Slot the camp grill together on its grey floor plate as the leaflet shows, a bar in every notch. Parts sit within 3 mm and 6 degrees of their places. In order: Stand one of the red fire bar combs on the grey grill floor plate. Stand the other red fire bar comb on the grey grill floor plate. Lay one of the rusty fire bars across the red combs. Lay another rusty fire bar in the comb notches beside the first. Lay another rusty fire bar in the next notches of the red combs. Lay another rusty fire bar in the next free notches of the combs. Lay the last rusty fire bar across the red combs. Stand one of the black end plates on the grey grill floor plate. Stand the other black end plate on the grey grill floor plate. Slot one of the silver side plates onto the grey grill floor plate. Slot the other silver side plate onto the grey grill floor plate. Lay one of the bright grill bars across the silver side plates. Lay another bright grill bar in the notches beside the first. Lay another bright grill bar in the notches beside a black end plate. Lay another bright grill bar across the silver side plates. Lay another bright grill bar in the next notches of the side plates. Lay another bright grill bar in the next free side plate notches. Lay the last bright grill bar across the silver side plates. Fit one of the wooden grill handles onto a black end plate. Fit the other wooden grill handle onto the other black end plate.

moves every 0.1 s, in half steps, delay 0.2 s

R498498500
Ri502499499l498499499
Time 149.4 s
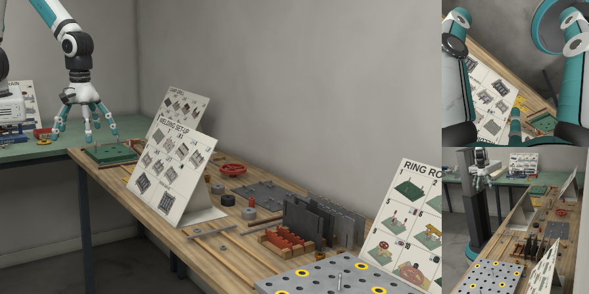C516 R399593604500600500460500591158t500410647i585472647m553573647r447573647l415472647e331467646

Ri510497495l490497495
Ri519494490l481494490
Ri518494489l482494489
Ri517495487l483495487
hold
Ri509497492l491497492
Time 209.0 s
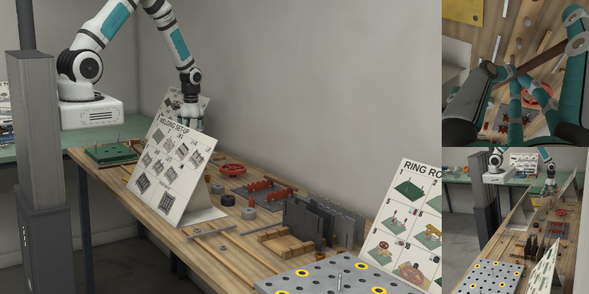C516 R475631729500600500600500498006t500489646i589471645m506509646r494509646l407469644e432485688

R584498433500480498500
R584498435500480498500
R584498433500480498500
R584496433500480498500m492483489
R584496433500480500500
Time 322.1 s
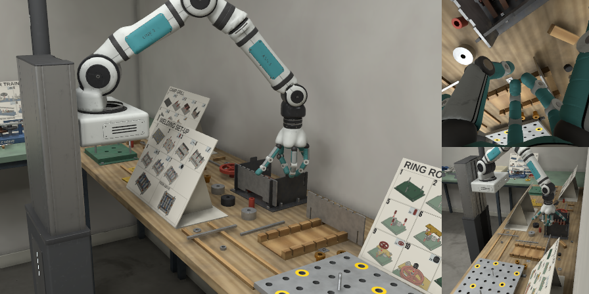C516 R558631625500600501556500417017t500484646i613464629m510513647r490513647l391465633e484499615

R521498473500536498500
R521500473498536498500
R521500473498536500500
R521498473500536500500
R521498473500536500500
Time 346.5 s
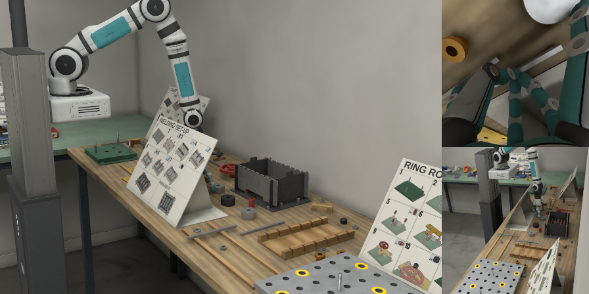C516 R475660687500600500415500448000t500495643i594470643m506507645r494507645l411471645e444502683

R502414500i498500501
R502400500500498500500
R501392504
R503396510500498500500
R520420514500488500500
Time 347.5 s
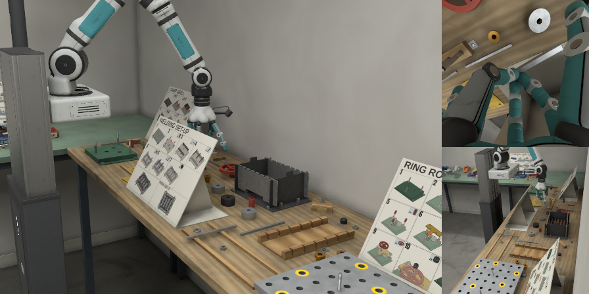C516 R487626689501600501429501429000t500495643i592470644m506507645r494507645l411471645e426482682

R552498483504464498500
R553498485504464498500
R553498487502464498500
R553498487502464498500
R553498487502462498500
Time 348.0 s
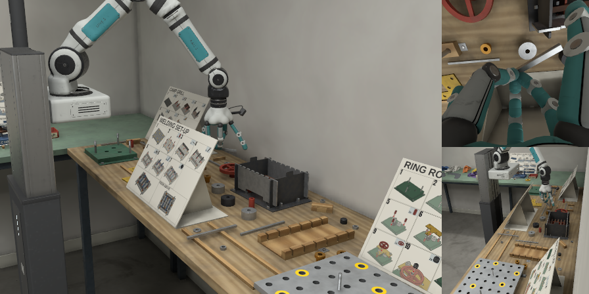C516 R502626685502600503458504409000t500495643i592470644m506507645r494507645l411471645e432488679

R553498485502462498500
R551498486502464500500
R551498486504464499500
R553498487504462499500
R553498487502462498500
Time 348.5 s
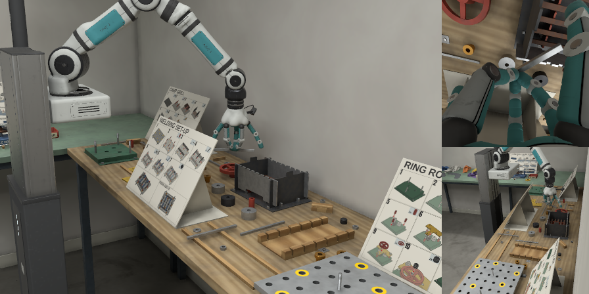C516 R518626681500600507495507400000t500495643i592470644m506507645r494507645l411471645e440496677

R553496487502464498500
R553496487502464500500
R553498487502462500500
R551498488502462500500
R551498488502464500500
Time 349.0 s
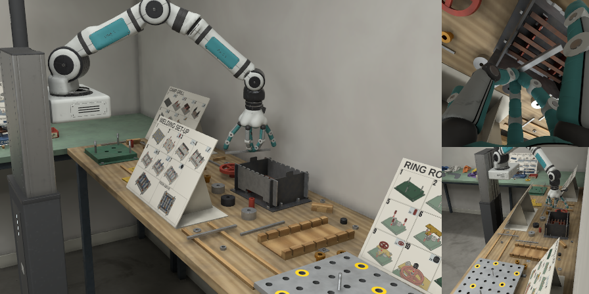C516 R532626678498600508527508404000t500495643i592470644m506507645r494507645l411471645e447508674

R551500488502464500500
R543518489502470500500
R533536492502478500500
R516544496500488500500
R504538499
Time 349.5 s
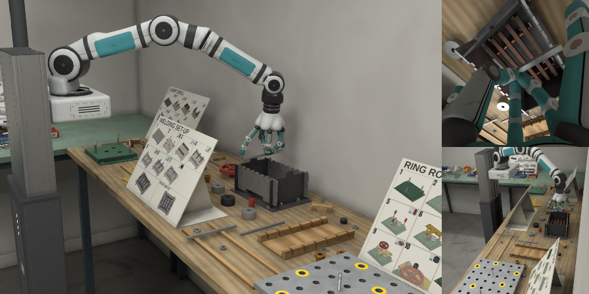C516 R545632675494599509555511417000t500495643i592470644m506507645r494507645l411471645e455526673

R496522501
R496504501
hold
hold
hold
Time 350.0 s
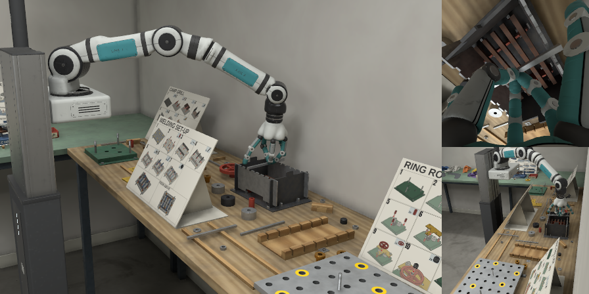C516 R545636675495599509556510417000t500495643i592470644m506507645r494507645l411471645e456530673

hold
hold
R496496502500498500500
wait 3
R498500500499502504500
R498504502497502506500
R496510502
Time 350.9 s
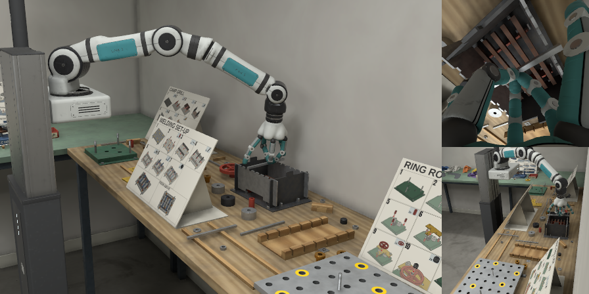C516 R545636675494599508556510418000t500495643i592470644m506507645r494507645l411471645e456531673

R498508500
R496510501
R496508501
R498504500
R498502500
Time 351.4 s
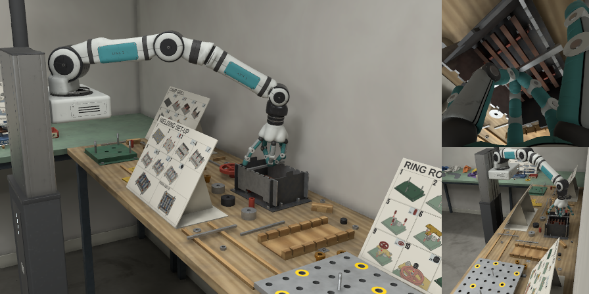C516 R545639675491599507555511417000t500495643i592470644m506507645r495507645l411471645e457535673

hold
hold
Rt500515489i502500499m490487489r510486489l498500499
R496500501t500506496i510497494m495494495r505494495l489497494
R496498501t500494501i513496492m501503500r499503500l482494489
R496496501t500489503i517495488m504506502r496506502l484495489
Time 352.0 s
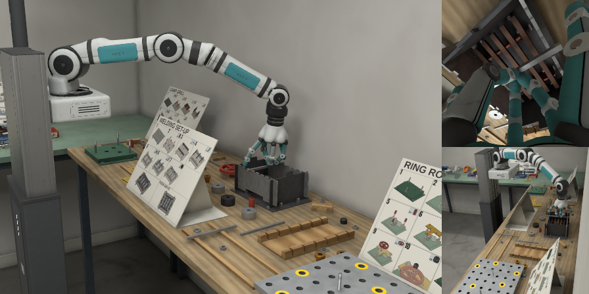C516 R545639675491599507555511417000t500495643i594469643m506507645r494507645l408470643e457535673

Rt500489504i513496489m503506502l488496491
R498494500t500492503i507498494l492497493
R498492500t500498501i504498496
R498490498i502499498
R496488499
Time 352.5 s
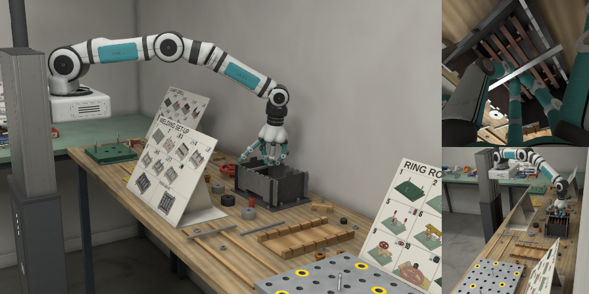C516 R545638675491599507555511417016t500483647i612464630m509513646r491512647l389464630e457535673

R496486501
Rt500501500
hold
hold
hold
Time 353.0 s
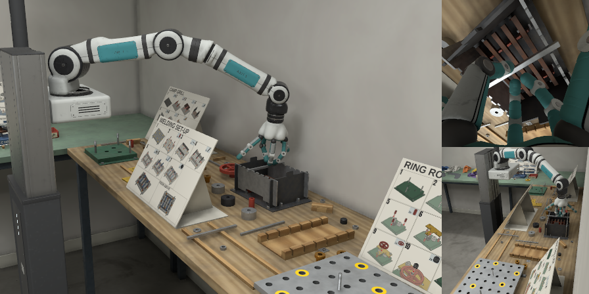C516 R545636675491599507555511417016t500484647i613463629m509513646r491512647l388463629e457533673

R498478498
R497458494
R493446473
R489448447498500500500
R486462419498500498500
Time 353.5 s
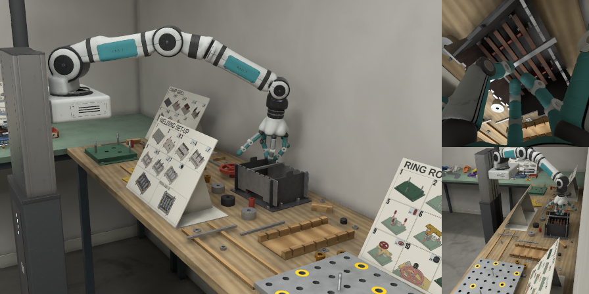C516 R545630673492599507555511417016t500484647i613463629m509513646r491512647l388463629e455528672

R483478401
R482486393498502498500
R482486393498502496500
R480486394
R480484394498502498500
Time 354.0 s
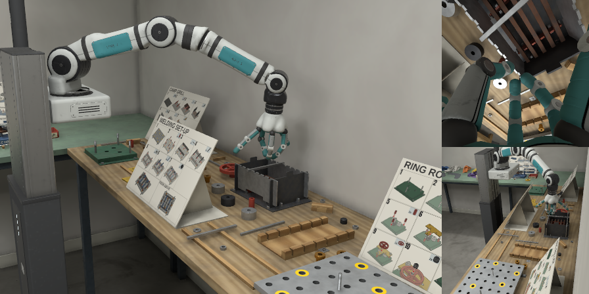C516 R540623644494600506555508417016t500484647i613463629m509513646r491512647l388463629e452521661

R483484395
R481486396498500496500
R475486396498500496500
R471484397496502497500
R463484400
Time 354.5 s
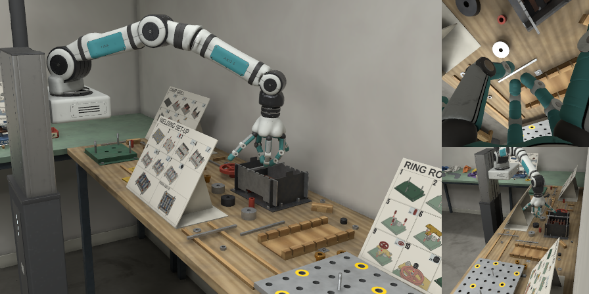C516 R535620615496600504554506416016t500484647i613463629m509513646r491512647l388463629e448521648

R452484405498502498500
R439486413498502498500
R426486425498502496500
R412486443
R398486462498500498500
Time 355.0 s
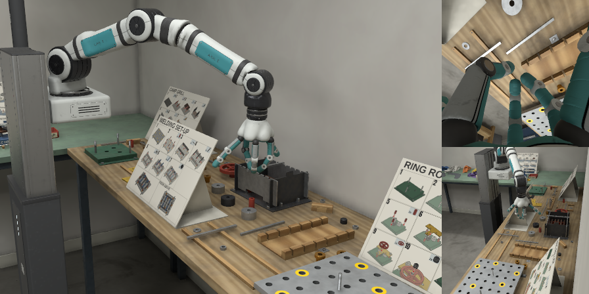C516 R522617593498600502553503415016t500484647i613463629m509513647r491512647l388463629e440513637

R392488477
R395492483498500498500
R412512487
R433532492498502500500
R463542497
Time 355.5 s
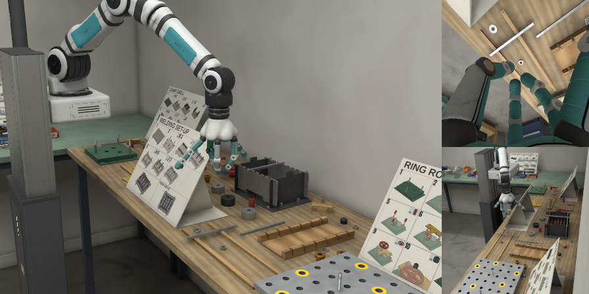C516 R493617586501600501553500415016t500484647i613463629m509513647r491512647l388463629e426496635

R488538500
R498524502
hold
hold
hold
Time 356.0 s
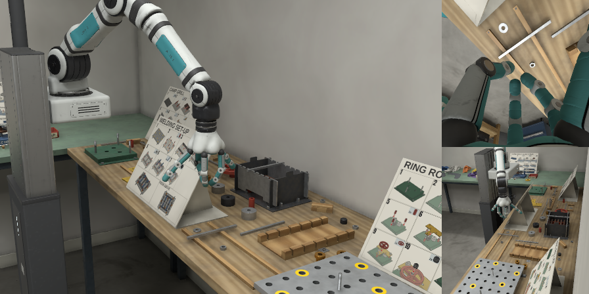C516 R491624585500600500552500415016t500484647i613463629m509513647r491512647l388463629e427497633

R510510501
R520524499
R522546499
R516562498
R506572501
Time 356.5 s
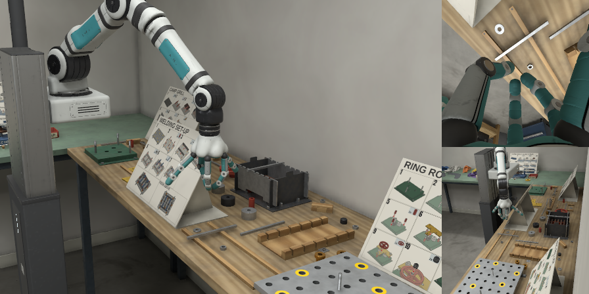C516 R494629585500600500552500415016t500484647i613463629m509513647r491512647l388463629e430503632

R496568502
R492554503
R494536501
R498518500
hold
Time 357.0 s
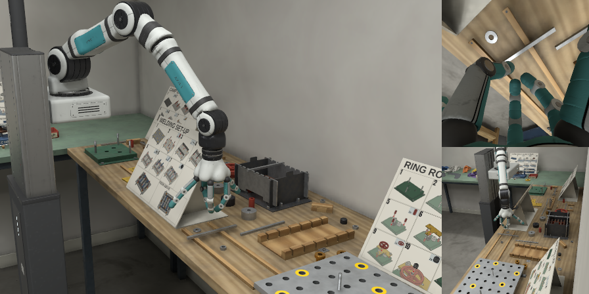C516 R495646585500600500552500415016t500484647i613463629m509513647r491512647l388463629e435513629

hold
hold
R496512501
R496528501
R498542500
R500550500
